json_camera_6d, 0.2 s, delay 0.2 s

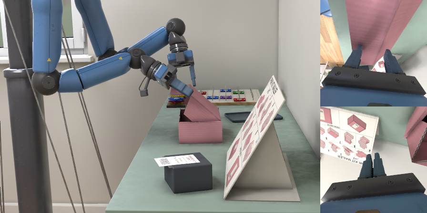R 96 -49 1788, 81 54 -25, 13 24 96, 9. L 93 -83 1971, 15 98 -16, 98 -17 -7, 57. Base. Camera 517, -4 -98 -20
{"right": {"position": [0.096, -0.049, 1.788], "rotation": [-0.577, 0.808, -0.124, 0.133, 0.242, 0.961], "gripper": 0.009}, "left": {"position": [0.093, -0.083, 1.971], "rotation": [0.096, 0.142, 0.985, 0.983, -0.166, -0.072], "gripper": 0.057}, "base": [0.000, 0.000, 0.000]}

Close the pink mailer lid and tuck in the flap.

{"right": {"position": [0.152, -0.050, 1.819], "rotation": [-0.596, 0.632, -0.495, -0.380, 0.322, 0.867], "gripper": 0.012}, "left": {"position": [0.094, -0.083, 1.972], "rotation": [0.096, 0.142, 0.985, 0.984, -0.166, -0.072], "gripper": 0.057}, "base": [0.000, 0.000, 0.000]}
